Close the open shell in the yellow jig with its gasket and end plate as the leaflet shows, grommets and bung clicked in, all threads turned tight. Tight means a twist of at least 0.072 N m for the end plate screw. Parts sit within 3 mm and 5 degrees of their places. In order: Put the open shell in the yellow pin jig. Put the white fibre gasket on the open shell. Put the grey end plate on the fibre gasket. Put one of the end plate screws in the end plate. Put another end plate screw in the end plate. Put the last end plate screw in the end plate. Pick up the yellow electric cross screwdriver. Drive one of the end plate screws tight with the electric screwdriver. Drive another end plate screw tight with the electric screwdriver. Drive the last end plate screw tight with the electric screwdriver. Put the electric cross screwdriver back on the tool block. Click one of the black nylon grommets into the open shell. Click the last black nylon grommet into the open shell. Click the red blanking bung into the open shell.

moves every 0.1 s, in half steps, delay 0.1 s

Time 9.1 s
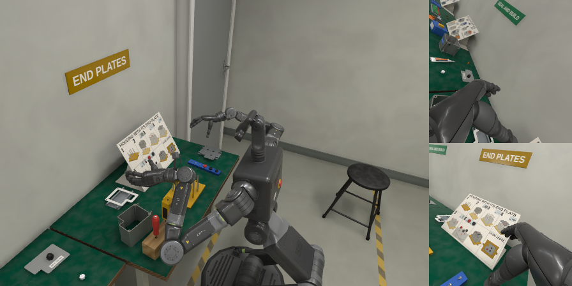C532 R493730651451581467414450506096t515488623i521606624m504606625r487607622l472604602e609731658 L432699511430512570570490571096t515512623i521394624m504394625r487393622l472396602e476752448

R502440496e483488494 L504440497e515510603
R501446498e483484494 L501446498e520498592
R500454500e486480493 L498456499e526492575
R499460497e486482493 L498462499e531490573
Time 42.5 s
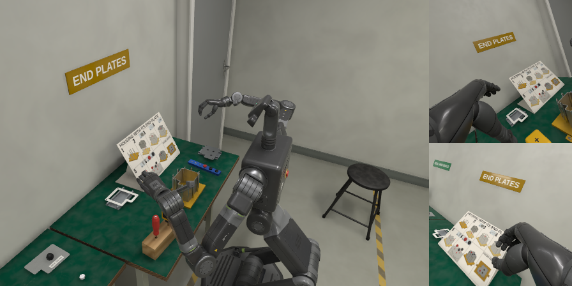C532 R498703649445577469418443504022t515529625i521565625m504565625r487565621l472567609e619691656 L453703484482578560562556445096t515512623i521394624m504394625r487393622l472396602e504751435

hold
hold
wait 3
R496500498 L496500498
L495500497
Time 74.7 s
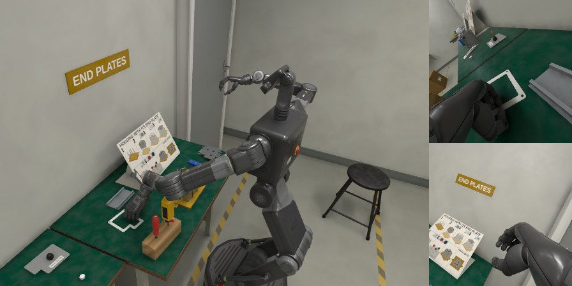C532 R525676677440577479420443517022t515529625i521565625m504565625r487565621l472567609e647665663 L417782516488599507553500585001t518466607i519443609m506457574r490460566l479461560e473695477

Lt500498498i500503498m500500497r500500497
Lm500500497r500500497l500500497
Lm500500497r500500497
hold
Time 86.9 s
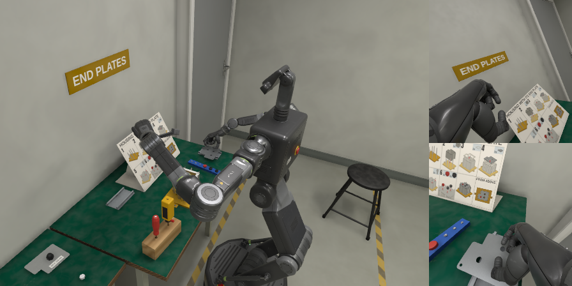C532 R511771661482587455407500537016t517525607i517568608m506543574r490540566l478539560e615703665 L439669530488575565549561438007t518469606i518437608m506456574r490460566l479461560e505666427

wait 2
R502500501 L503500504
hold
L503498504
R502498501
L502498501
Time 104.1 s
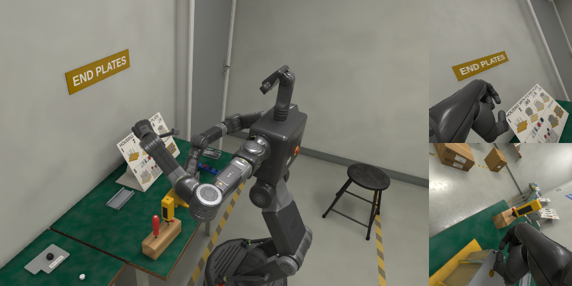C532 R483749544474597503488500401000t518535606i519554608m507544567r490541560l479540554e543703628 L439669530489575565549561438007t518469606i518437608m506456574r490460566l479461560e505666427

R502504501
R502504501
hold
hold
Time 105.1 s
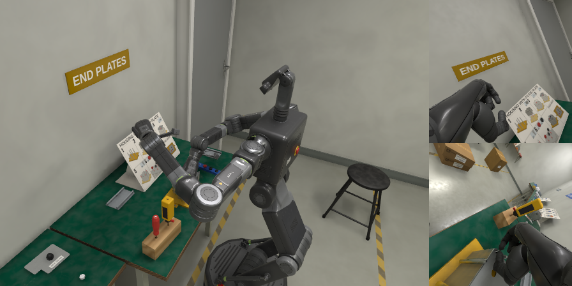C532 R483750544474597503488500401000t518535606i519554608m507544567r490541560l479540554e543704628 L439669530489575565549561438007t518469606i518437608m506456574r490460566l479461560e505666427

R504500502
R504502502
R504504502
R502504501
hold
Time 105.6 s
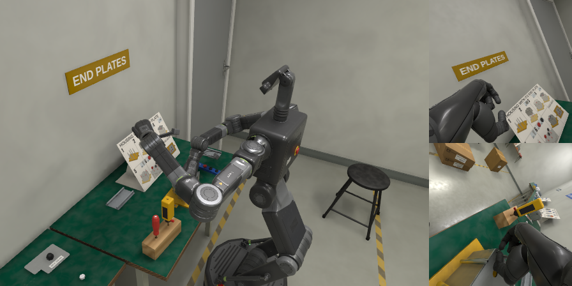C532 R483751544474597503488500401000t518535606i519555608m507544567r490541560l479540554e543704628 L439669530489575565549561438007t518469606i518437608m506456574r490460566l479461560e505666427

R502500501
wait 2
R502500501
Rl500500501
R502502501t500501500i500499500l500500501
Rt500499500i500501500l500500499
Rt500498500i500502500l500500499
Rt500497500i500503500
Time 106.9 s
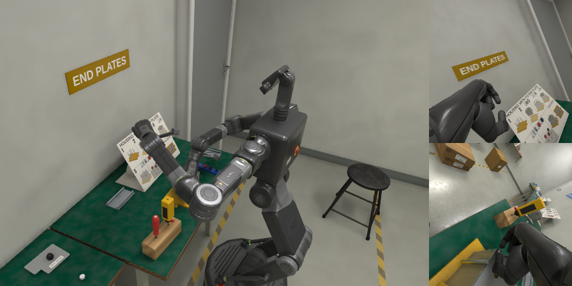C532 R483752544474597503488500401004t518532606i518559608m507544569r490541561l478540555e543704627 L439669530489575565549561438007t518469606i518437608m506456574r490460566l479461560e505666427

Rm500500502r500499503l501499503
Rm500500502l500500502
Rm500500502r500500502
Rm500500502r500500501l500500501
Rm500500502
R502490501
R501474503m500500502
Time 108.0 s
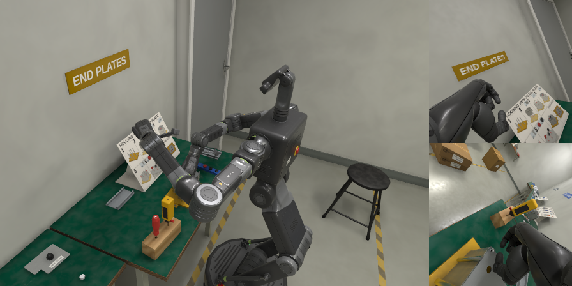C532 R481743547474596502484498401004t518534606i518561608m507544574r490540566l479539559e544701632 L439669530489575565549561438007t518469606i518437608m506456574r490460566l479461560e505666427

R471448592488530505500
R474466603491532505500e538486559
R482488609493534501500
R492508612497532501500
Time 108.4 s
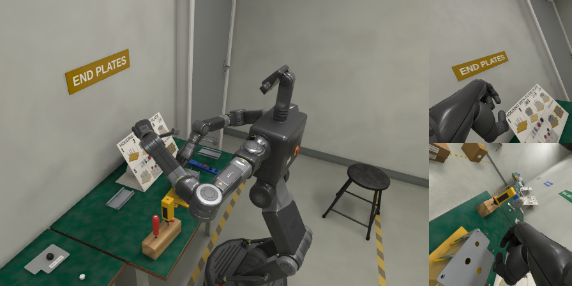C532 R475735565471596501463489408004t518534606i518561608m507544574r490540566l479539559e552699644 L439669530489575565549561438007t518469606i518437608m506456574r490460566l479461560e505666427

R500526609500530500500
R507542605500528500500
R515552603501526498500
R519558598504524497500
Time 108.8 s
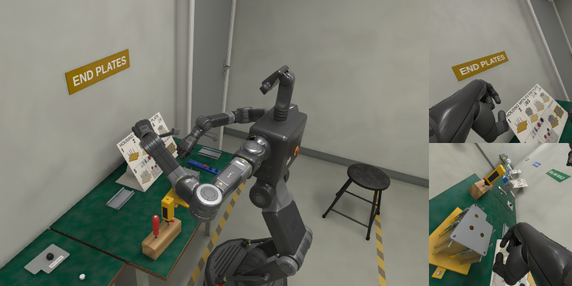C532 R475741587472596506445489417004t518534606i518561608m507544574r490540566l479539559e564702652 L439669530489575565549561438007t518469606i518437608m506456574r490460566l479461560e505666427

R524562592505522498500
R528568589506522496500
R530570586506520496500
R532570585508518497500
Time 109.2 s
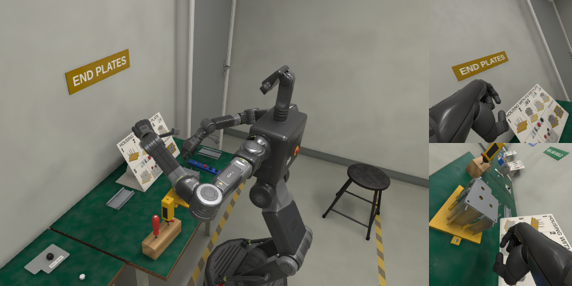C532 R479754606475596513432493427004t518534606i518561608m507544574r490540566l479539559e575706657 L439669530489575565549561438007t518469606i518437608m506456574r490460566l479461560e505666427

R534568581508518497500
R537566576507518495500
R532554562506514496500e534504508
R525540545505510498500
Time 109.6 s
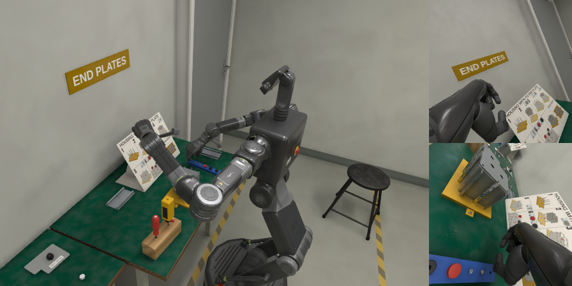C532 R485766621480596520425497434004t518534606i518561608m507544574r490540566l479539559e582708658 L439669530489575565549561438007t518469606i518437608m506456574r490460566l479461560e505666427

R516522528503506499500
hold
hold
hold
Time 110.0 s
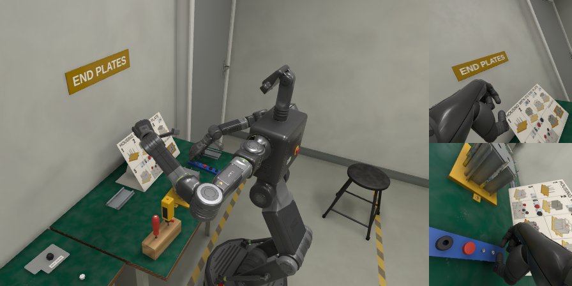C532 R489772628482596523421500438004t518534606i518561608m507544574r490540566l479539559e586708659 L439669530489575565549561438007t518469606i518437608m506456574r490460566l479461560e505666427

R502506501
R502516501
R502524501
R502522501
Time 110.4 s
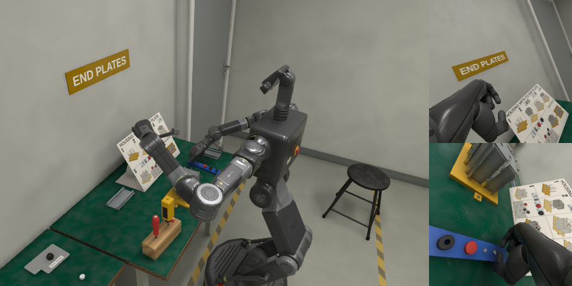C532 R488775627482596523421500438004t518534606i518561608m507544574r490540566l479539559e586709658 L439669530489575565549561438007t518469606i518437608m506456574r490460566l479461560e505666427

R502518501
R502512501
hold
hold
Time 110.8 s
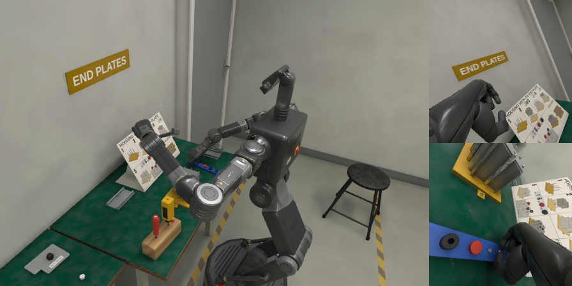C532 R488778627482596523421500438004t518534606i518560607m507544574r490540566l479539559e586710658 L439669530489575565549561438007t518469606i518437608m506456574r490460566l479461560e505666427

Rt500502500i500498500
Rt500504500i501496500
Ri501496500
Rt500503500i500496500
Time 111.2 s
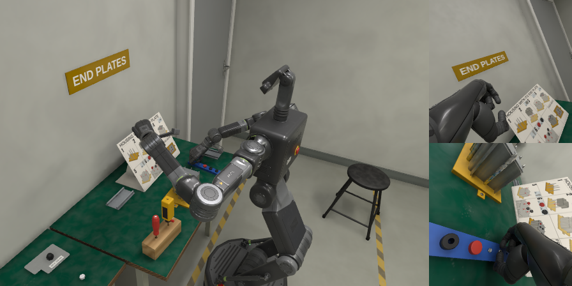C532 R488778627482596523421500438000t517536606i519558607m507544574r490540566l479539559e586710658 L439669530489575565549561438007t518469606i518437608m506456574r490460566l479461560e505666427

Rt500497500i500496501
Ri500498501
Rt500501499i500499499m499500499
Rt501506498i501497498m500500497r500501498l500500498
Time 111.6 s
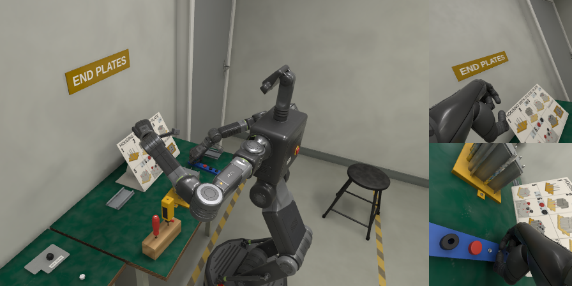C532 R488777627482596523421500438000t517534606i519554608m507544574r490540566l479539559e586710658 L439669530489575565549561438007t518469606i518437608m506456574r490460566l479461560e505666427

Rr500500497l501500497
Rm500500497r500500497
Rm500500497r500500497l501501497
Rt500504498m500500497r500500497
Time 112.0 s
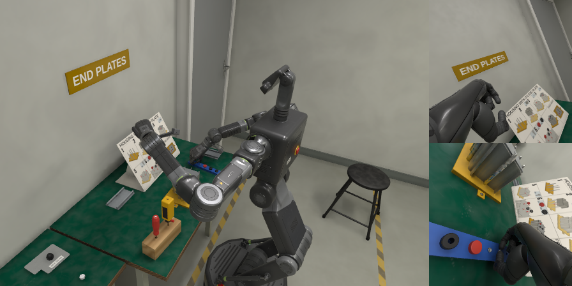C532 R488778627482596523421500438000t518536606i519555607m506544571r490540562l479539557e586710658 L439669530489575565549561438007t518469606i518437608m506456574r490460566l479461560e505666427

Rm500500497r500500497l500500498
Rm500500497r500500497l500500498
hold
Rm500500497r500501498l500501498
R502494501
R502484501
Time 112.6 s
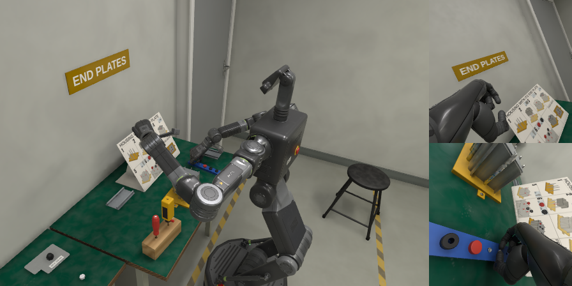C532 R488778627482596523421500438000t518536606i519555607m507544565r490540558l479540552e586710658 L439669530489575565549561438007t518469606i518437608m506456574r490460566l479461560e505666427

R501470498501500498500t500505498i500496498m500501498r499501499l500501499
R500462491
R501456476499500497500
R502450454498500495500i501495498r500501499
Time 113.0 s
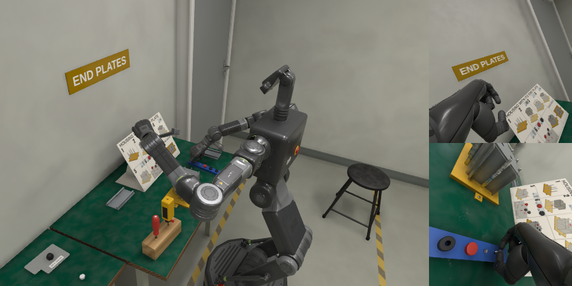C532 R489773627483596523421501438000t517536606i519555608m507545563r490541557l478541551e585709659 L439669530489575565549561438007t518469606i518437608m506456574r490460566l479461560e505666427

R502442436499500493500
R503436426500500491500
R506434423500500491500
R506434423499502493500
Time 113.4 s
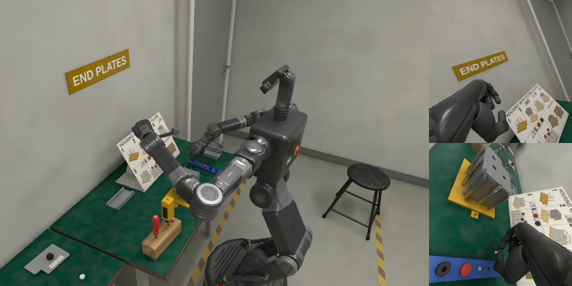C532 R489762615487597523421504438000t517536607i519555608m507545563r490542556l478541551e581707658 L439669530489575565549561438007t518469606i518437608m506456574r490460566l479461560e505666427

R507436421501506494500
R509442418502508496500
R509452413503510499500e442500468
R511464405502514501500e441508458
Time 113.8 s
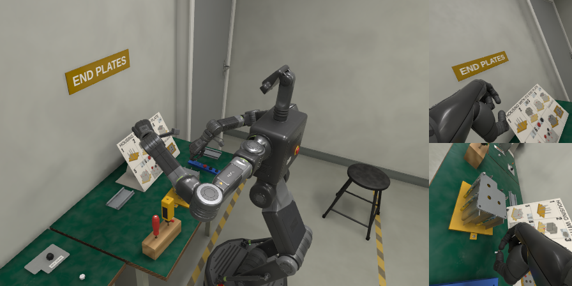C532 R491749597492597524419508442000t517536607i519555608m507545563r490542556l478541551e569707652 L439669530489575565549561438007t518469606i518437608m506456574r490460566l479461560e505666427

R512482406500520504500
R515502409498524508500
R513510422497524510500
R512512444496520509500
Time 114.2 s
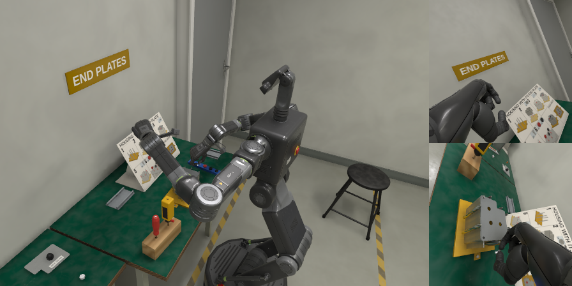C532 R493746578492597525411504454000t517536607i519555608m507545563r490542556l478541551e560713641 L439669530489575565549561438007t518469606i518437608m506456574r490460566l479461560e505666427

R508508470497512507500
R505504489
R503500499499500502500
hold
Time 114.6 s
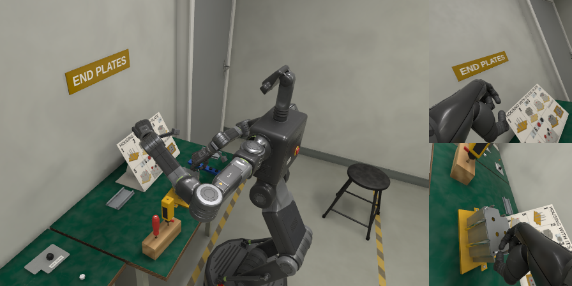C532 R494748572490597524408500460000t517536607i519555608m507545563r490542556l478541551e560716638 L439669530489575565549561438007t518469606i518437608m506456574r490460566l479461560e505666427

hold
R499502502
R498506504
R501508503
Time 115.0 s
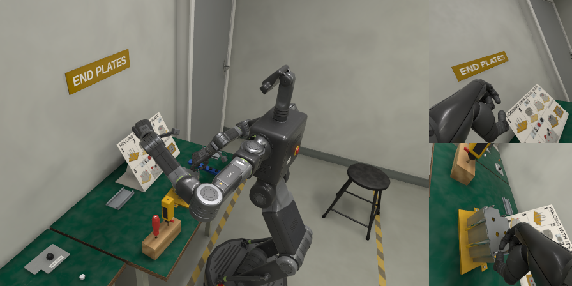C532 R494748572490597523408500460000t517536607i519555608m507545563r490542556l478541551e560716638 L439669530489575565549561438007t518469606i518437608m506456574r490460566l479461560e505666427

R501506503
R502504501
R501502503
R502502501
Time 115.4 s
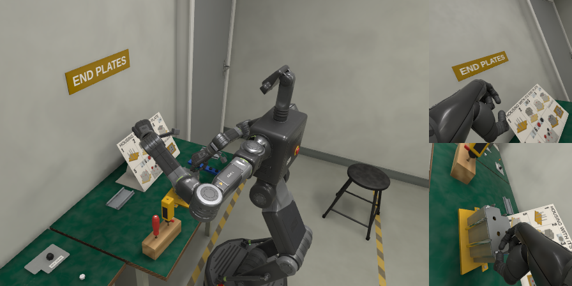C532 R494750572490597523408500460000t517536607i519555608m507545563r490542556l478541551e561717638 L439669530489575565549561438007t518469606i518437608m506456574r490460566l479461560e505666427

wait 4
R502500501
hold
hold
hold
R503502504
R503504504
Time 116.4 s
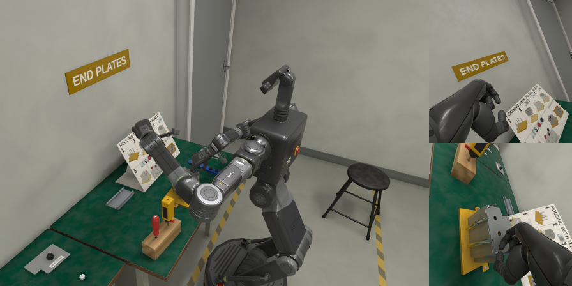C532 R494750572490597523408500460000t517536607i519555608m507545563r490542556l478541551e561717638 L439669530489575565549561438007t518469606i518437608m506456574r490460566l479461560e505666427

R503504504
R502504501
hold
hold
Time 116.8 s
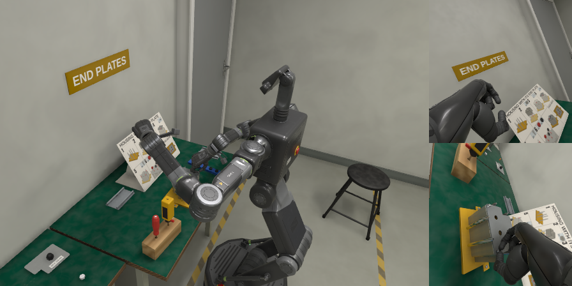C532 R494751572490597524408500460000t517536607i519555608m507545563r490542556l478541551e562717638 L439669530489575565549561438007t518469606i518437608m506456574r490460566l479461560e505666427

R502502501
Rt501504498r500501500
Rt500501499i500499499
Rt500499500i500501500r500499500
R502502501t500499500i500502500r500499500
Rt500498500i500502500
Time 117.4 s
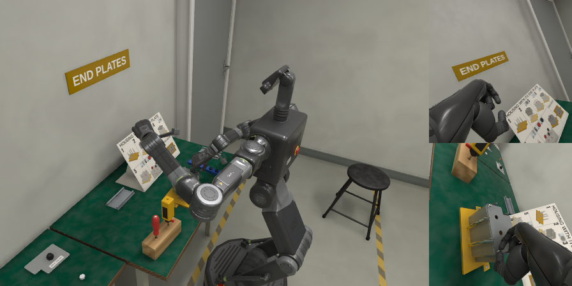C532 R494752572490597523408500460000t517535606i519555608m507545563r490542556l478541551e562717638 L439669530489575565549561438007t518469606i518437608m506456574r490460566l479461560e505666427

Rt500497500i499503500
Rt500496500
Rt500499500i499504500m500499504r500500503l500499501
Ri500503500m500499506r500499504l500498505
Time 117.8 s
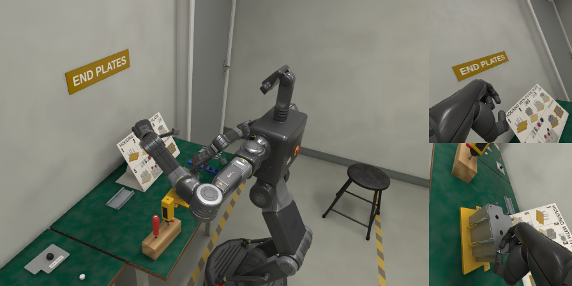C532 R494752572490597523408500460005t517532606i518559608m507545564r490542557l478541551e562717638 L439669530489575565549561438007t518469606i518437608m506456574r490460566l479461560e505666427

Rm500500506r500497504
Rm500500506r500499506
Rm500500505l501500502
Rm500499504
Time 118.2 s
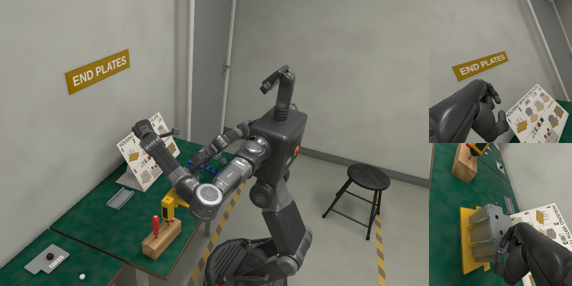C532 R494752572490597523408500460005t517533606i518561608m507544572r490540564l478539556e562717638 L439669530489575565549561438007t518469606i518437608m506456574r490460566l479461560e505666427

Rm500500502r500500502l500500502
R502490501l500500502
R502478501r500500501
R500466513501496498500t501501500i500499500
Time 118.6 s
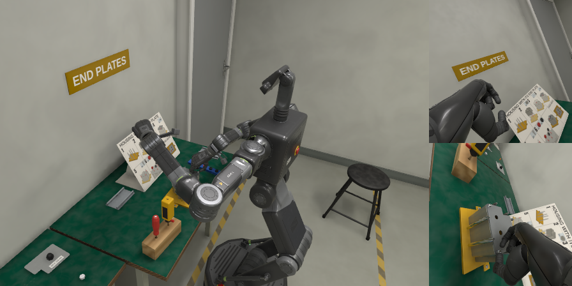C532 R494751572490597523408500460005t517533606i518561608m507544574r490540566l478539559e562717638 L439669530489575565549561438007t518469606i518437608m506456574r490460566l479461560e505666427

R497462534503490495500
R497468561503482493500t500501500
R500480587502478492500
R502500601501478494500
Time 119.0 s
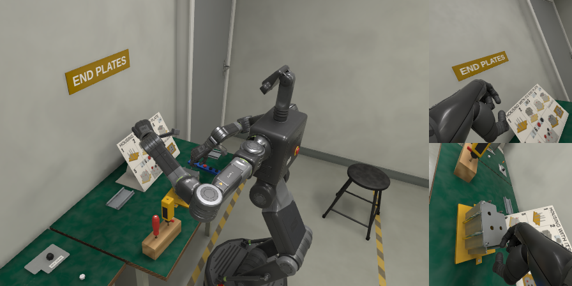C532 R494744583491597524413505451004t517534606i518560608m507544574r490540566l478539559e564710647 L439669530489575565549561438007t518469606i518437608m506456574r490460566l479461560e505666427

R502520606500480496500e561468563
R505544596498484499500e565480549
R505558591499488502500
R508568584500492504500
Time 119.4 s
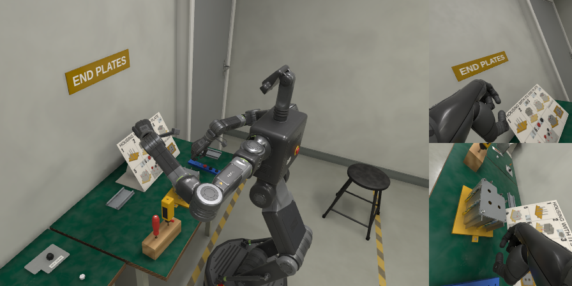C532 R494752603490597523420505441004t517534606i518560608m507544574r490540566l478539559e577706657 L439669530489575565549561438007t518469606i518437608m506456574r490460566l479461560e505666427

R508572580499494506500
R508572575498496508500
R508570571501498507500
R508556557501500507500
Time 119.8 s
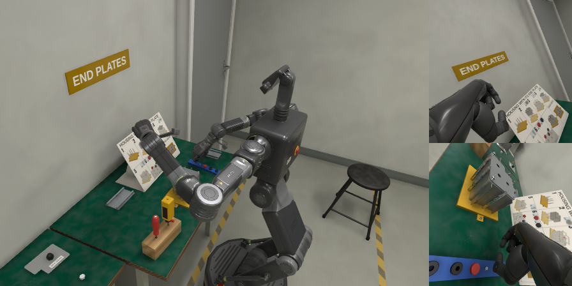C532 R494764616485596522421502438003t517534606i518560608m507544574r490540566l478539559e585707660 L439669530489575565549561438007t518469606i518437608m506456574r490460566l479461560e505666427

R506538543502500505500
R503522526
R501508512501500503500
hold
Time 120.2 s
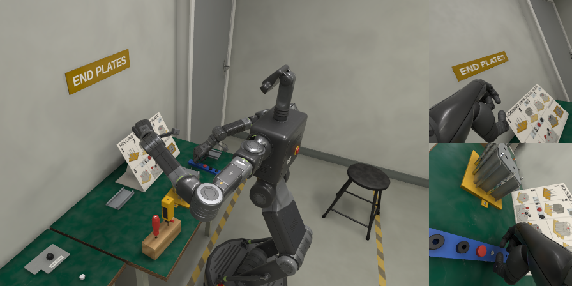C532 R495772624482596523421500438003t517534606i518560608m507544574r490540566l478539559e590708660 L439669530489575565549561438007t518469606i518437608m506456574r490460566l479461560e505666427

hold
R502508501
R504518502
R504524502
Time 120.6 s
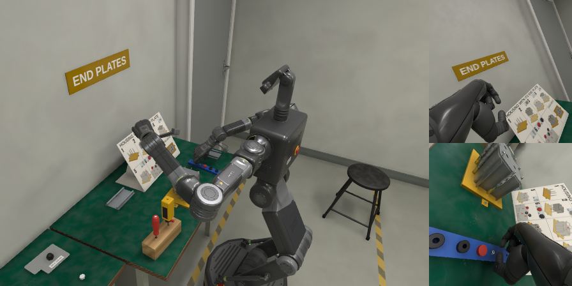C532 R495774624482596523421500438003t517534606i518560608m507544574r490540566l478539559e590709660 L439669530489575565549561438007t518469606i518437608m506456574r490460566l479461560e505666427

R502522501
R502518501
R502512501
hold
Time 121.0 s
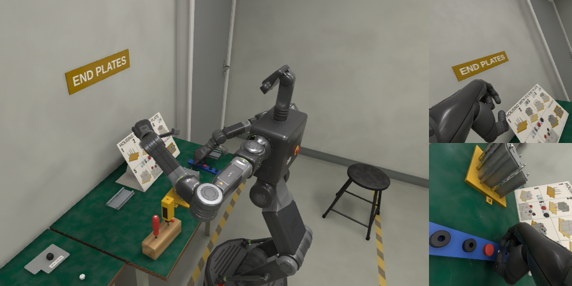C532 R495777624482596523421500438003t517534606i518560608m507544574r490540566l478539559e590710659 L439669530489575565549561438007t518469606i518437608m506456574r490460566l479461560e505666427

R502502501498500499500
Rt500502500i500498500
Rt500504500i500496500
Ri500496500
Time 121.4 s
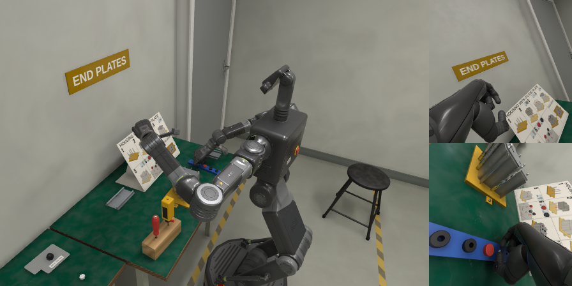C532 R495778624482596522421500438000t517535606i518558607m507544574r490540566l478539559e590710659 L439669530489575565549561438007t518469606i518437608m506456574r490460566l479461560e505666427

Rt500503500i500496501
Rt500497500i500496501
Rt500499499i500499500
Rt501502498i501498498m500500499r500500498l501500499
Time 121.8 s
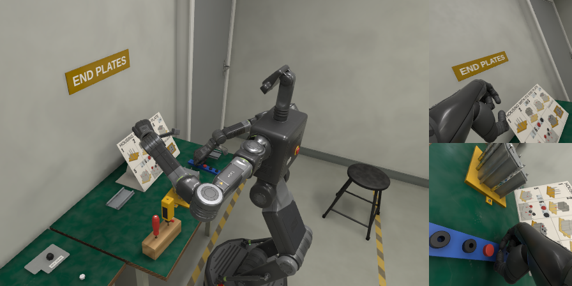C532 R495777624482596522421500438000t517535607i519555608m507544574r490540566l478539559e590710659 L439669530489575565549561438007t518469606i518437608m506456574r490460566l479461560e505666427

Rt501506498i501497498m500500497r500500497l501500497
Rr500500497
Rm500500497r500500497l500500498
Rm500500497r500500497l500500498
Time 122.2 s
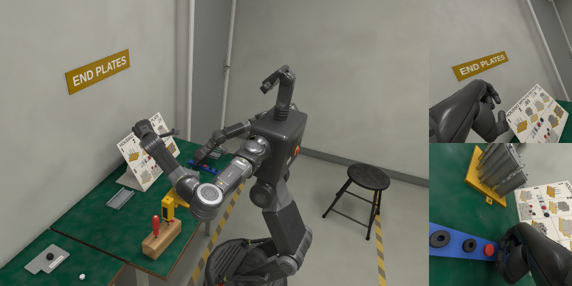C532 R495778624482596523421500438000t517536606i519555608m507544571r490540562l479539556e590710659 L439669530489575565549561438007t518469606i518437608m506456574r490460566l479461560e505666427

Rm500500497r500500497l500501498
Rm500500497r500500497l501501498
hold
R502496501m500500497r500501497l500501498
R502484501
